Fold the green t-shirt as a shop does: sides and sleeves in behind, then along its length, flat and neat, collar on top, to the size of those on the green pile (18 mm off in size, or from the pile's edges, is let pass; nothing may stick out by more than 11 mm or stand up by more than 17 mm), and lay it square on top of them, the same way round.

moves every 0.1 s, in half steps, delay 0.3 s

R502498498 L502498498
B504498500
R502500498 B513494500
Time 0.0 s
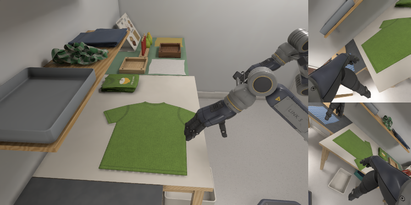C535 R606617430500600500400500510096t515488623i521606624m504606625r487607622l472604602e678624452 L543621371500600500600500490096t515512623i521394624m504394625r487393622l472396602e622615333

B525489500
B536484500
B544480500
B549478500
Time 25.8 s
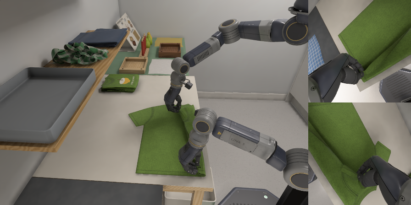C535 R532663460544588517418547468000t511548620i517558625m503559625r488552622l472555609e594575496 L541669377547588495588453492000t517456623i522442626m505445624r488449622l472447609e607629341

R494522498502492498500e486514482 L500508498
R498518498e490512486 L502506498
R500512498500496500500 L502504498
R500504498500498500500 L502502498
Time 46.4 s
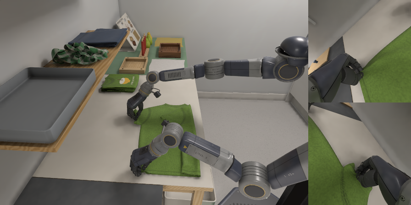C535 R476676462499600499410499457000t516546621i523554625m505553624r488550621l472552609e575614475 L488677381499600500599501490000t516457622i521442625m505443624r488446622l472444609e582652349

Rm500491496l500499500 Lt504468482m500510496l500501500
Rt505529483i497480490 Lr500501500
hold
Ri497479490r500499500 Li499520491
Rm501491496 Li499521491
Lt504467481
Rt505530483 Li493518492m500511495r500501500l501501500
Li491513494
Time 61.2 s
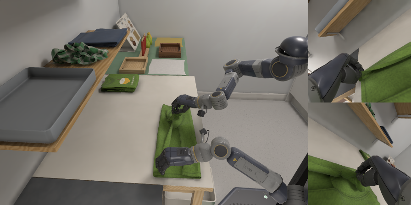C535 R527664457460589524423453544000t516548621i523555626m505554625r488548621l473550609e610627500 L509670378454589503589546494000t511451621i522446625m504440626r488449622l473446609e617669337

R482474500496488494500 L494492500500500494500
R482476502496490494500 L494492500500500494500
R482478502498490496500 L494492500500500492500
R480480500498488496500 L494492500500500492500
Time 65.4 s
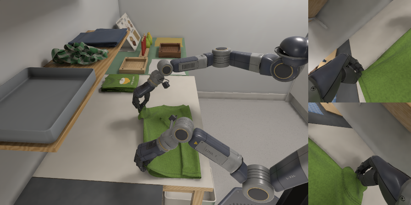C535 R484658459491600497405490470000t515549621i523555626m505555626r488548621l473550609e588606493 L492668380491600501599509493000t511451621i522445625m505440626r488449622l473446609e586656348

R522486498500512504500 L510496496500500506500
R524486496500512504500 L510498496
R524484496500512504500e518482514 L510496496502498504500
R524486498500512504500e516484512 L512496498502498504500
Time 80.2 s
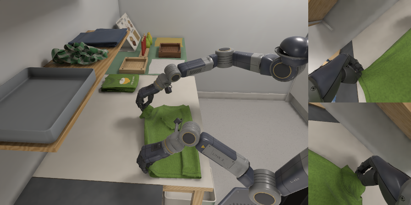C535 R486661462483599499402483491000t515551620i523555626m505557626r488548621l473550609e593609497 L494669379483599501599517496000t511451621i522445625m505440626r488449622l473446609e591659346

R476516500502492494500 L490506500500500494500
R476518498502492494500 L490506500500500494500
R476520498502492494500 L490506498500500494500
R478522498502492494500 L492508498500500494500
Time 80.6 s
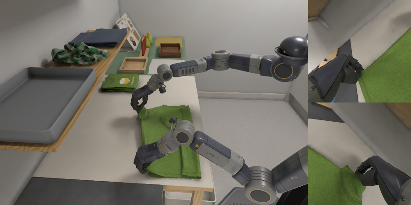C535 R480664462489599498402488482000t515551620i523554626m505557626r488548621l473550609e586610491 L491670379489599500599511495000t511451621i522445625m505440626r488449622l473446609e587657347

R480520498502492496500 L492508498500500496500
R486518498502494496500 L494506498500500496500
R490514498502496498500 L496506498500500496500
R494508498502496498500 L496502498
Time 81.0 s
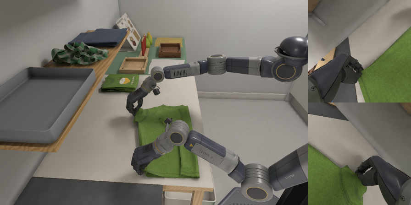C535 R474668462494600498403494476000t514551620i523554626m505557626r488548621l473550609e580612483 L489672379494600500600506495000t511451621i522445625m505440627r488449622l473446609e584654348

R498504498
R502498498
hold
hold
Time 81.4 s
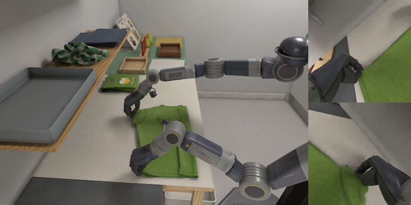C535 R472672462497600499404496472000t514551620i523554626m505557627r488548621l473550609e575613476 L487673379496600500600504495000t511451621i522445625m505440627r488449622l473446609e582653348

hold
L502500498
hold
R504496498
hold
R504498498
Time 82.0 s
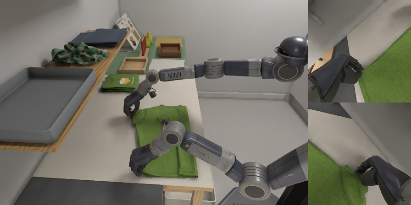C535 R471672462497600499404497472000t514551620i523554626m505557627r488548621l473550609e575613476 L487673379496600500600504495000t511451621i522445625m505440627r488449622l473446609e582653348

R504498498
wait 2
R506496498500502502500
R508496500500504504500
R514496502500508504500
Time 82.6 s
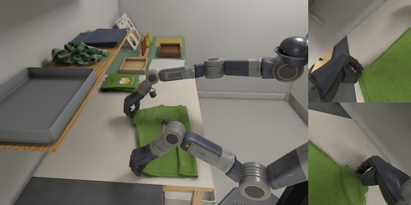C535 R472672462497600499404497472000t514551620i523554626m505557627r488548621l473550609e575613476 L487674379496600500600504495000t511451621i522445625m505440627r488449622l473446609e582653348

R518494498498510506500e516496528
R520494500498512508500 L504498498500500502500
R522492500498514508500
R524494498498516508500 L504498498500500502500
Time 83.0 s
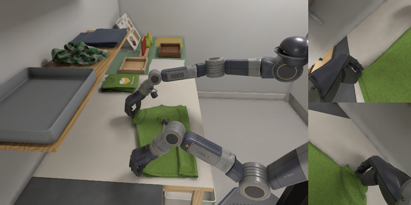C535 R473672462494600499403494476000t515551620i523554626m505557627r488548621l473550609e577613479 L487674379496600500600504495000t511451621i522445625m505440627r488449622l473446609e582653348

R524494498498516510500 L502496498500500502500
R526496498500516510500 L504498498500500502500
R526496498500514508500e520490522 L504498498500500504500
R526498498498514506500e516490518
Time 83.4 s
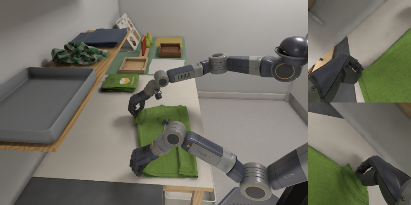C535 R477671462488599499402487487000t515551620i523555626m505557627r488548621l473550609e583612487 L488673379495600500600505495000t511451621i522445625m505440627r488449622l473446609e583653348

R526498498498514506500 L504498498500500504500
R526500498500514506500 L504498498
R528498498500514506500 L504498498500500502500
R528498498502514506500e518512510 L504496498500500504500
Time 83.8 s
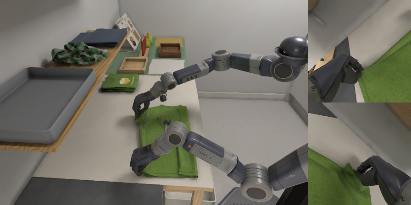C535 R482670462481598500402481498000t515551620i523555626m505557627r488548621l473550609e589610493 L488673379493600500600507495000t511451621i522445625m505440627r488449622l473446609e584654348

R526498498502514508500e518516508 L506496498
R526500498500514508500e518522506 L506498500500500504500
R528498498500514506500e518524504 L506498500500500504500
R528498498502514506500e518526502 L506498498500500504500
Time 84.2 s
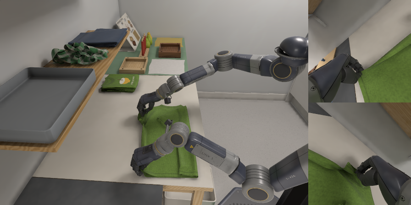C535 R487670462477597503403476508000t515551620i523555626m505557627r488548621l473550609e593612496 L488673379490600500599510495000t511451621i522445625m505440626r488449622l473446609e585655348

R526498498502514508500e516526500 L504496498502500504500
R526498498502514508500e516524500 L506498498502500504500
R526498498502512506500 L506498498500500504500
R526498498502510504500 L506498498
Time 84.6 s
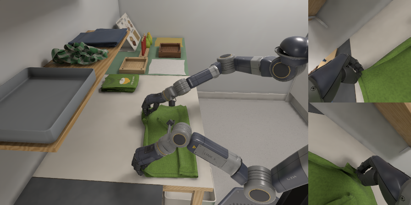C535 R493670463472596506406471518000t515551620i523555626m505557627r488548621l473550609e598618498 L489673379488599500599512495000t511451621i522445625m505440626r488449622l473446609e587656347

R526498498502510504500 L506496498500500504500
R526498498502510506500 L508496498
R526496496502510506500 L508496498500500504500
R526496498502510504500 L506496498500500506500
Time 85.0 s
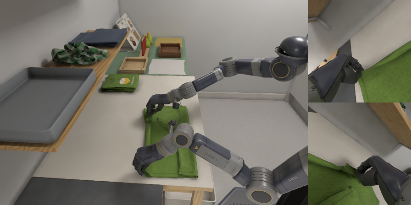C535 R498670463468594509409467526000t515551620i523555626m505557627r488548621l473550609e602622498 L490672379485599500599515495000t511451621i522445625m505440626r488449622l473446609e588657347

R526498498502510504500e510512500 L508496498
R526498498502510506500e510512498 L508496498500500504500
R524496498502510506500 L508496498500498504500
R524498498502508504500 L508498498502498504500
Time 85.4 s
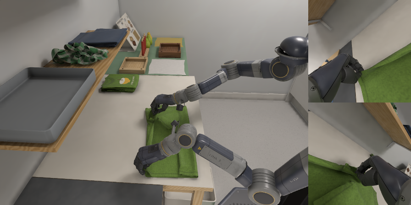C535 R504670463465593513413462533000t515551620i523555626m505557627r488548621l473550609e606627498 L491671379481598500598519495000t511451621i522445625m505440626r488449622l473446609e591659346

R520498496502506504500 L506498498
R516496498502506504500 L504496496500500502500
R512498498 L504496496
R506498498502502500500 L504500498500500502500
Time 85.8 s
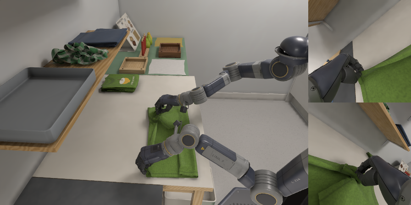C535 R508669463463591516417459537000t515551620i523555626m505557627r488548621l473550609e609630498 L493671379479598501598521496000t511451621i522445625m505440626r488449622l473446609e592660346

hold
hold
R502498500
hold
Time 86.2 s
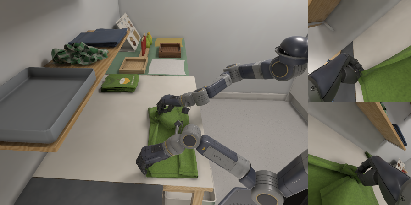C535 R510669462462591518418458539000t514552619i523555626m505557627r488548621l473550609e610631497 L493671379478598500597522496000t511451621i522445625m505440626r488449622l473446609e593660345

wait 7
R504498498500502502500 L504498498
R508498498 L506496498500500502500
R512498498500502502500 L510496498500502506500
R514498500500504502500 L512496496500502508500
R516498500502506502500 L514496496502500508500
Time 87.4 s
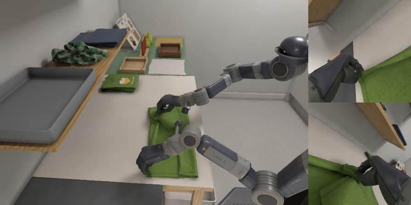C535 R510669463462590518418457539000t514552619i523554626m505557627r488548621l473550609e610632497 L493671379478598500597522496000t511451621i522445625m505440626r488449622l473446609e593660345

R518498498502506502500e502502500 L516498496502500508500
R518498498500506502500 L516498498500500510500
R518498500502506502500 L516498496500500510500
R520500498502504502500 L516498496502500508500
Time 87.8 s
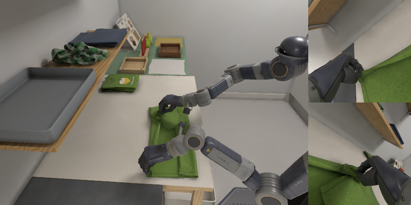C535 R513669463461590520420456542000t514552619i523554626m505557627r488548621l473550609e611633497 L495670379472596501596528496000t511451621i522445625m505440626r488449622l473446609e598663344

R518500498502504502500 L518500496502500508500
R518498498502504502500 L518500496500500510500
R518498496500504502500 L518500496500500510500
R518500498502504502500 L518502496500500508500
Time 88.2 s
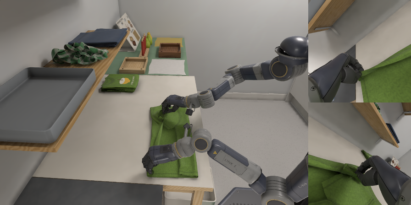C535 R516669463460589522422455544000t514552619i523554626m505557627r488548621l473550609e613634497 L498670379467594502594533496000t511451621i522445625m505440626r488449622l473446609e602665342

R518502498502504502500 L518504496500500508500
R516502498502504502500 L516502498502500508500
R516502498500504502500 L514502498502500508500
R512500498 L510502496500500506500
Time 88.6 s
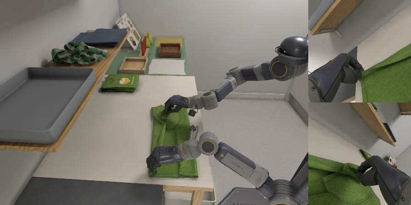C535 R520669463460588524424453546000t514552619i523554626m505557627r488548621l473550609e615636496 L501670378461592502592539495000t511451621i522445625m505440626r488449622l473446609e608667340

R508500498502502500500 L508502496500500504500
hold
hold
hold
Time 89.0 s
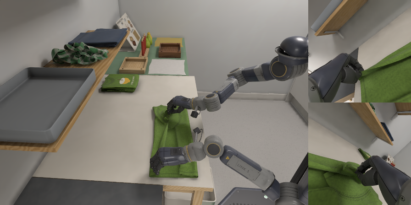C535 R523670462459588525426452547000t514552619i523554626m505557627r488548621l473550609e617637496 L504671378455589502589545496000t511451621i522445625m505440626r488449622l473446609e613668339

hold
R502500498496500496500e494494504 L502500498500500494500
R504500496492500490500 L502500498498500488500
R502500496492500486500 L500502498498500486500
R502502496492500486500 L500502498500500486500
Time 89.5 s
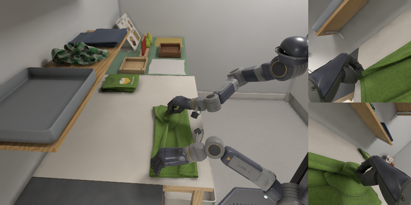C535 R523670462459588526426452547000t514552619i523554626m505557627r488548621l473550609e616638496 L504671378455589502589545496000t511451621i522445625m505440626r488449622l473446609e613668338

R502502498492500486500 L500502498500498488500
R504502498492500488500 L502502498500500488500
R504502496490500488500 L502500498500500486500
R502500496492500488500 L502500498498500486500
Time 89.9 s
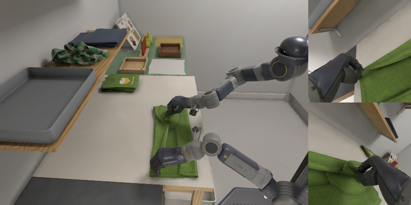C535 R524671462467592521422461550000t514552619i523554626m505558627r488548621l473550609e615636496 L505672378464593502593536495000t511451621i522445625m505440626r488449622l473446609e609667340

R502500496496500492500 L502500498498500492500
R502500498 L502500498
hold
R502498500500500500500
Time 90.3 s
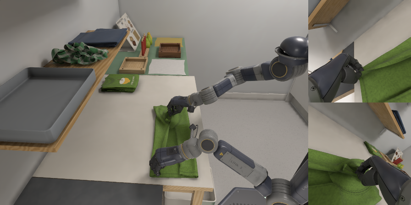C535 R524671461476596515419472552000t514552619i523554626m505558627r488548621l473550609e613636496 L505672378473596501596527495000t511451621i522445625m505440626r488449622l473446609e605666341

hold
Rt505523486
R502498498498500496500t504515492i497483493m499488494r499502500l499502500 L502500498500500496500t507481490i498514494m500512495r500499500l500499500
R504498498494500492500t502497501i498494497m499496497r499507500l498507500 L502500498500500490500t505499499i498504498m500506497r500495500l500495500
R504498498494500490500t501485504i498503499m499500498r500508500l500508500 L502498498500500488500t504512503i499497500m500502498r500493500l500493500
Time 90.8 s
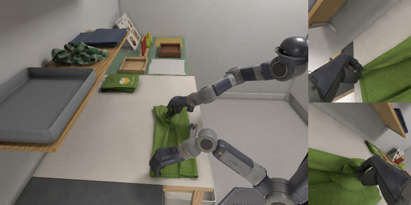C535 R524672461478597514419474552000t514552619i523554626m505558627r488548621l473550609e613635496 L505673378474597501597526495000t511451621i522445625m505440626r488449622l473446609e604666342

R504500498494500490500t501483505m500501498r500508500 L504500498500500488500t505516504i499495501m500500499r500493500l500493500
R502500496494500490500t502479506i497506500m500503499r500507500l501507500 L504500498500500490500t505516504i499494501m500499499r500494500l500495500
R502500496494500490500t501488503i499506501m500504500r500506500l500506500e488488502 L504500500500500490500i499494501m500496500r500495500l500496500
R504498496494500490500t500495500m500504500r500505500l500506500 L504498498500500488500t500504500l500497500
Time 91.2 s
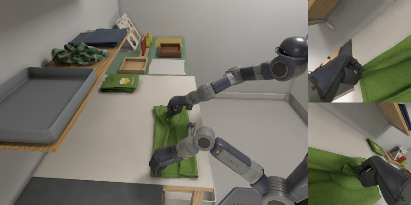C535 R525672461484598510417481553000t514545621i522557625m504558626r487555621l472557609e612635496 L505673378481598501598519495000t513458622i521444625m504442625r488443622l473441609e602665343

R504498498494500490500i500503500m500503500r500504500l500504500 L504498498500500488500i500497500m500496500r500497500l500496500
R504500498494500490500t500499499i500503500m500503500r500504500l500504500 L502500498500500488500t499501499m500497500r500497500
R502500496494500490500t500498500i500503500m500503500r500503500l500503500 L502500500500500490500t499503500i501497500m500496500r500496500l500496500
R502500496494500492500t500497500i500503500m500503500r500503500l500503500 L504500498500500490500i500497500l500497500
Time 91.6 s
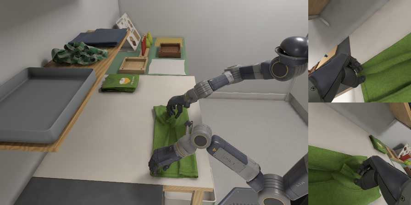C535 R526672460491599506416490554017t515530625i521562626m504562625r487562621l472564609e610633497 L506673378489599501599511495018t516470625i520437626m504438625r488437622l472436609e599663344

R504498498494500492500 L504500498500500490500r500498500
R504498498496500494500 Lt500501500
Rt500499500m500501500l500501500 L502498500500500498500
hold
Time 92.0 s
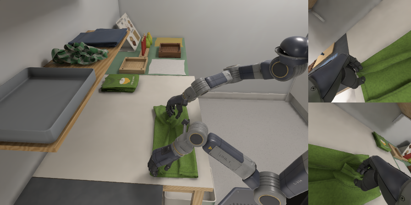C535 R526672459499600500416499554023t515528624i521566625m504566625r487567621l472568609e609632496 L507673378498600501600502495024t515472624i521434626m504434625r488433622l472431609e595661345

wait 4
R500500500
hold
hold
hold
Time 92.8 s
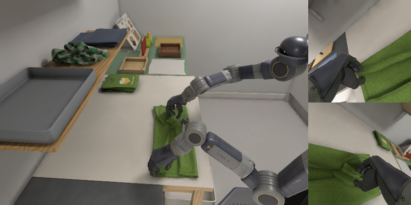C535 R526672459500600500416500554025t515527624i521566625m504567625r487567621l472569609e608632496 L507673378499600501600501495025t515473624i521433626m504434625r488433622l472431609e594661346

hold
hold
R502498498
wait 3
R504498498 L502500498
R506498496 L504500498500500498500
R508498494500500498500 L506500498
R510498492 L508500498500500498500
R510498492498500498500 L510500498498500498500
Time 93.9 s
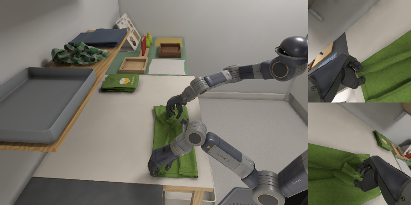C535 R527672459500600500416500554025t515527624i521566625m504567625r487567621l472569609e609632496 L507673378500600501600500495025t515473624i521433626m504434625r488433622l472431609e594661346

R512500492 L512500498498500496500
R514500490498500498500 L512500498500500496500
R514500490 L510498498
R514498490498500498500 L512500498500500498500
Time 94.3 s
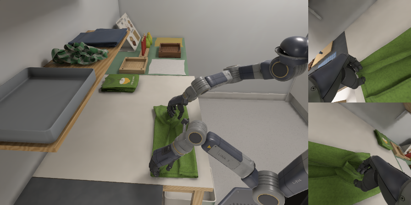C535 R528672458502600499416502554025t515527624i521566625m504567625r487567621l472569609e609633496 L509674378502600500600498496025t515473624i521433626m504434625r488433622l472431609e594661346

R514498490 L512500498500500496500
R512498492498500498500 L512500498500500496500
R512500492 L510498498
R514498492500500498500e498494502 L512500498500500498500
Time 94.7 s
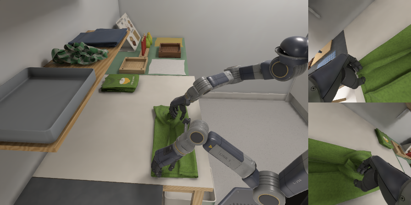C535 R531673456503600498416504554025t515527624i521566625m504567625r487567621l472569609e610633496 L511674378504600500600496496025t515473624i521433626m504434625r488433622l472431609e595661346

R514498490500500498500 L512500498500500496500
R514498492498500498500 L512498498
R514500492 L510498496
R514498492500500498500 L512500496500500498500
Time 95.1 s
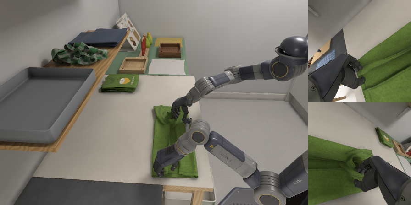C535 R534672455505600497416506554025t515527624i521566625m504567625r487567621l472569609e610633496 L514674378507600500600493496025t515473624i521433626m504434625r488433622l472431609e596661345

R514498490 L512500498
R512498490500500498500 L510498498500500498500
R510498494498500498500 L508498498
R508498494 L506498498
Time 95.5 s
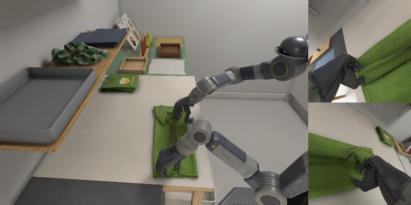C535 R537673453506600496416507554025t515527624i521566625m504567625r487567621l472569609e611634496 L515674377508600500600492496025t515473624i521433626m504434625r488433622l472431609e596662345

R506500496 L506500498
hold
R502498498
hold
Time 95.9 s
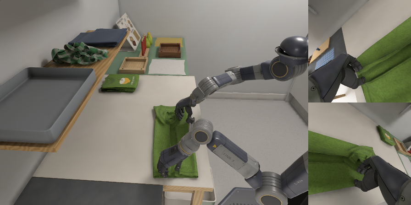C535 R538673452507600495416509554025t515527624i521566625m504567625r487567621l472569609e611634496 L517674377508600500600492496025t515473624i521433626m504434625r488433622l472431609e597662345

L502498498500500498500
hold
hold
R502494498500498500500i500501500r500501500 L500500498
R502488498502496500500t500499500i500502500m500501500r500502500l500501500 L498500500
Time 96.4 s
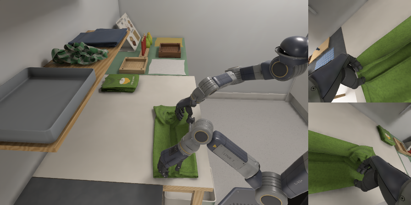C535 R538673452507600495416509554025t515527624i521566625m504567625r487567621l472569609e611634496 L517674377509600499599491496025t515473624i521433626m504434625r488433622l472431609e597662345

R500482500502492500500 L496500500500500502500
R498478498500490502500t500498500m500502500r500502500l500502500 L494500498
R496478500500490502500i500501500 L494500498
R494480500502488502500t500498500l500502500 L494498500
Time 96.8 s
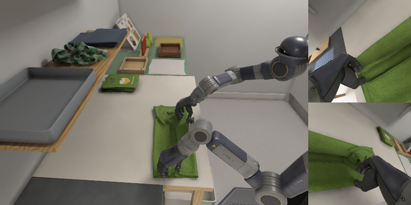C535 R538671452507600496415508552026t515527624i521568625m504567625r487568621l472570609e611634496 L517674378509600499599491496025t515473624i521433626m504434625r488433622l472431609e596662345

R490484502502486502500 L494498500
R484488502502486502500i500501500m500501500r500501500 L496500498
R480490504500486502500e494484508 L496500498
R474490504500484502500t500499500i500501500m500501500l500501500
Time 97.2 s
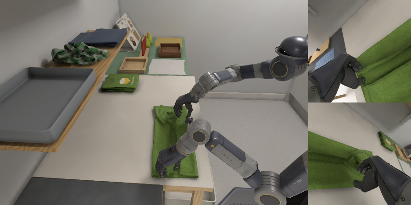C535 R537667452506600497411507544029t515525624i521569625m504569625r487570621l472572609e611632498 L515674378509600499600491496025t515473624i521433626m504434625r488433622l472431609e596662346

R472490504500484502500 L498498500
R472494504500486504500t500499500i500501500m500501500r500501500 L498498500
R472496504502486504500 L498498498
R472496504502486502500 L498498498
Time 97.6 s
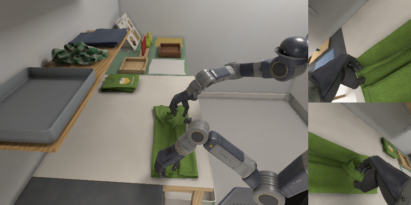C535 R532665454505600498406506534031t515524624i521570625m504570625r487571621l472573609e610629499 L514674378509600499600491496025t515473624i521433626m504434625r488433622l472431609e595662346

R472498504500486502500 L500498498500500502500
R472502504500486504500 L500496498
R472506504502486504500e494494500 L502492498500500504500
R474508504502488504500e494494500 L502488498
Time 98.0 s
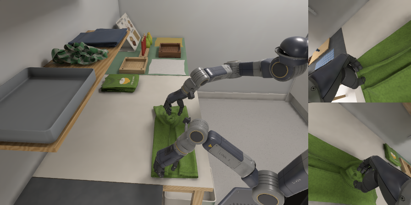C535 R525664455504600499403504523033t515523624i521571626m504571625r487572621l472573609e608627499 L513674378508600499600492496025t515473624i521433626m504434625r488433622l472431609e594661346

R480510502500488504500 L502486500500500504500
R488512500500490504500 L502484500
R496516500500494502500 L502482498502500504500
R500520498 L502480498502500506500
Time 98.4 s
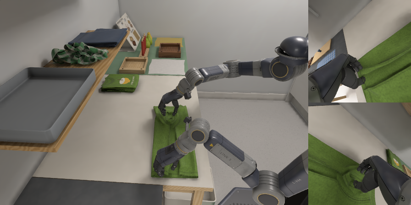C535 R518666456501600500401501512033t515523624i521571626m504571625r487572621l472573609e607626499 L513672378506600499600494496025t515473624i521433626m504434625r488433622l472431609e595661346

R502522498 L504478498500500506500
R502520498 L504478498500500506500
R502516498 L502482498
R502512498 L502488498500500502500
